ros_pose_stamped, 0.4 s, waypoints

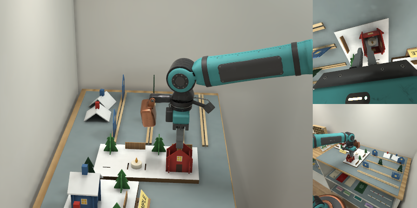R 529 -218 95, 0 0 -100, 26 97 0, 14. Base. Camera 916 1109 893, -21 -88 -44, -98 22 2
pose: {position: {x: 0.5295, y: -0.2177, z: 0.0954}, orientation: {x: 0.130, y: 0.991, z: -0.002, w: 0.000}}
gripper: {position: 0.0142}
base: {forward: 0.0000, left: 0.0000, turn_left: 0.000}

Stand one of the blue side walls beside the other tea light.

pose: {position: {x: 0.5107, y: -0.2792, z: 0.1529}, orientation: {x: 0.015, y: 1.000, z: -0.001, w: 0.001}}
